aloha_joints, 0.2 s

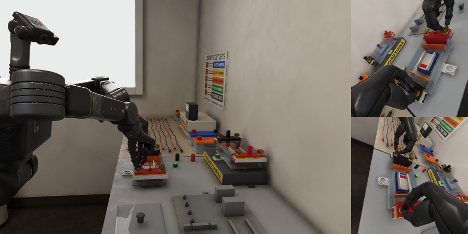R joints 119 49 -118 117 92 -38 10, 452 -112 101, 0 0 -100, 55 83 0, 12, tips 15 33 124, 24 61 125, 6 60 125, -10 40 66, -22 39 60. L joints 107 54 -102 125 67 -56 47, 450 136 100, 0 1 -100, -84 54 1, 11, tips 15 -34 124, 23 -60 125, 6 -60 125, -10 -40 66, -22 -39 60. Torso joints 220. Base. Camera 452 -1005 442, 14 97 -19, 99 -14 3
[1.873, 0.951, -1.788, 2.182, 1.170, -0.974, 0.815, 0.12, 0.015, -0.034, 0.124, 0.023, -0.060, 0.125, 0.006, -0.060, 0.125, -0.010, -0.040, 0.066, -0.022, -0.039, 0.060, 2.084, 0.855, -2.061, 2.042, 1.614, -0.659, 0.179, 0.13, 0.015, 0.033, 0.124, 0.024, 0.061, 0.125, 0.006, 0.060, 0.125, -0.010, 0.040, 0.066, -0.022, 0.039, 0.060, 0.220, 0.000, 0.000, 0.000]

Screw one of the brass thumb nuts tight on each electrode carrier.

[1.873, 0.870, -1.776, 2.240, 1.002, -1.217, 1.291, 0.12, 0.015, -0.034, 0.124, 0.023, -0.060, 0.125, 0.006, -0.061, 0.125, -0.010, -0.040, 0.066, -0.021, -0.039, 0.060, 1.894, 0.867, -1.831, 1.904, 1.927, -0.832, -0.440, 0.13, 0.016, 0.033, 0.124, 0.024, 0.060, 0.126, 0.006, 0.061, 0.125, -0.010, 0.040, 0.066, -0.021, 0.040, 0.060, 0.218, 0.000, 0.000, 0.000]
